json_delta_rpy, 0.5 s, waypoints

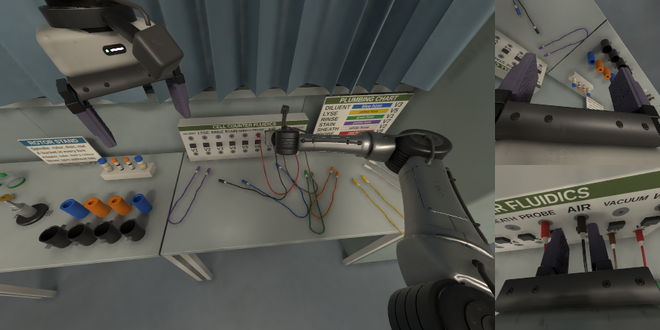R 575 -497 181, 72 -49 -49, -56 -83 0, 27. L 471 -77 477, 0 0 -100, 0 100 0, 94. Base. Camera 220 -51 606, 51 -44 -74, -65 -76 0

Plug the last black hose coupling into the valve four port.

{"right": {"position": {"x": -6.7, "y": 79.2, "z": 2.2}, "rotation": {"roll": 0.4, "pitch": 0.2, "yaw": 18.9}}, "left": {"position": {"x": 0.1, "y": 0.1, "z": 0.1}}}
